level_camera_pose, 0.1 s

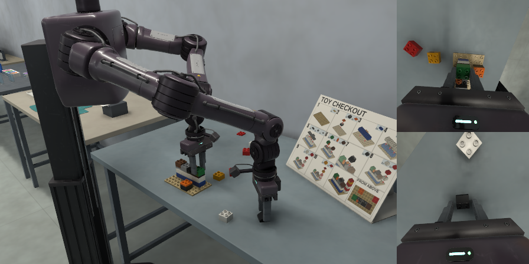R 157 633 900, 0 100 0, -9 0 100, 44. L -40 587 1116, 0 100 0, -74 0 -68, 30. Base. Camera 658, -3 37 93, 100 7 0
R539658475500600500491500600044 L490647529500600500426500432030 B500500500

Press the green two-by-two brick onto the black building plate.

R540658475500600500491500600044 L490647529500600500426500432000
